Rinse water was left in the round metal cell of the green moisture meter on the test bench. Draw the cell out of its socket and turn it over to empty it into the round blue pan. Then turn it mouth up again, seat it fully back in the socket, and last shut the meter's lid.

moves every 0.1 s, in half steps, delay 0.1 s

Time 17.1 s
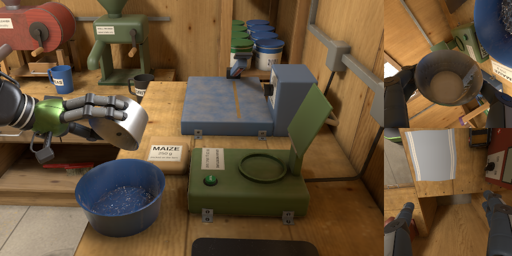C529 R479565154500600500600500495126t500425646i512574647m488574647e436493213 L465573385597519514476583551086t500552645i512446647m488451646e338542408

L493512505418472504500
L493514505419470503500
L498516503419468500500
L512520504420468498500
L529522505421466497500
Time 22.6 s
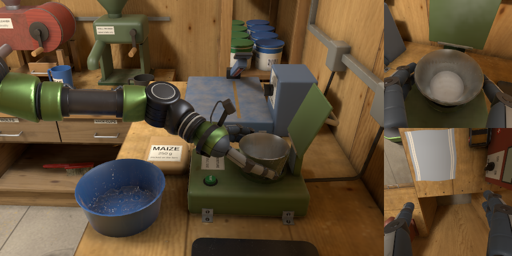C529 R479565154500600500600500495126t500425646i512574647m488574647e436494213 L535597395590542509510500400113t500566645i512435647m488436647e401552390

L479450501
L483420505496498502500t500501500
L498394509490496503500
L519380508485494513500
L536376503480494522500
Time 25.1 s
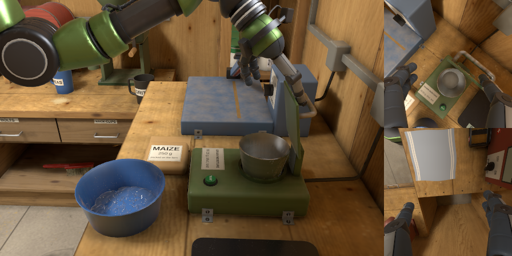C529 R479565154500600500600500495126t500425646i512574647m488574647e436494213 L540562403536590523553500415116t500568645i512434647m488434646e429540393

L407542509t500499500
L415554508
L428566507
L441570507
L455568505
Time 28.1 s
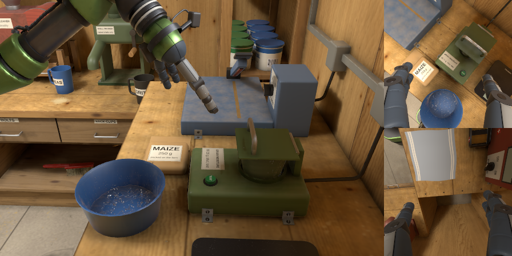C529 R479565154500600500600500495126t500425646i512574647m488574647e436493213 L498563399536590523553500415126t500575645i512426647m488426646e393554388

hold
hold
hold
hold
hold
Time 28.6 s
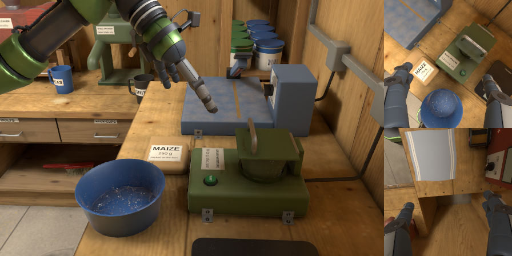C529 R479565154500600500600500495126t500425646i512574647m488574647e436493213 L498563399536591523553500415126t500575645i512426647m488426646e393554388

hold
hold
hold
hold
hold
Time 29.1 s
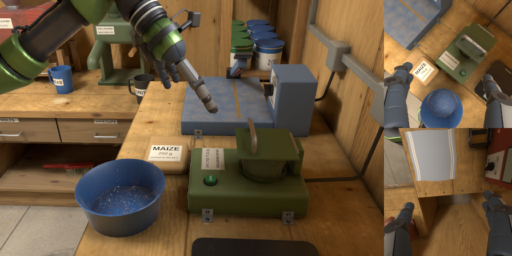C529 R479565154500600500600500495126t500425646i512574647m488574647e436493213 L498563399536591523553500415126t500575645i512426647m488426646e393554388

hold
hold
hold
hold
hold
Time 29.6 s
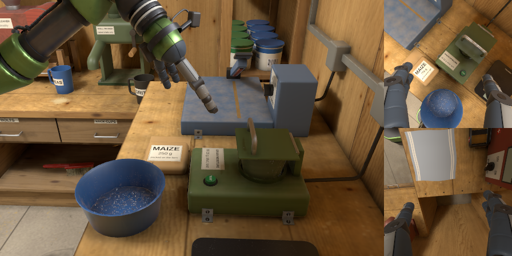C529 R479565154500600500600500495126t500425646i512574647m488574647e436493213 L498563399536591523553500415126t500575645i512426647m488426646e393554388

hold
hold
hold
hold
hold
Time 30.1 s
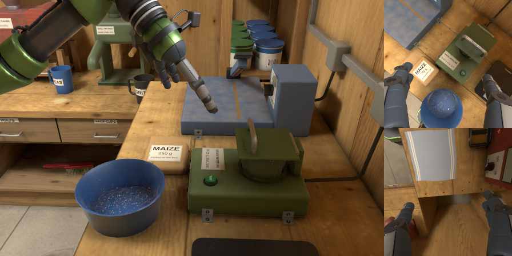C529 R479565154500600500600500495126t500425646i512574647m488574647e436493213 L498563399536591523553500415126t500575645i512426647m488426646e393554388

hold
hold
hold
hold
hold
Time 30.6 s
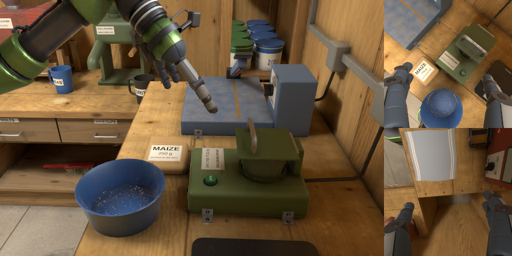C529 R479565154500600500600500495126t500425646i512574647m488574647e436493213 L498563399536591523553500415126t500575645i512426647m488426646e393554388

hold
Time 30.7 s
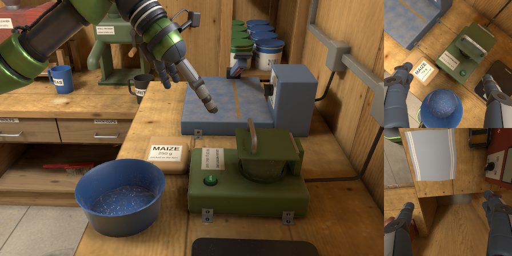C529 R479565154500600500600500495126t500425646i512574647m488574647e436493213 L498563399536591523553500415126t500575645i512426647m488426646e393554388

hold
hold
hold
hold
hold
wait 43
done
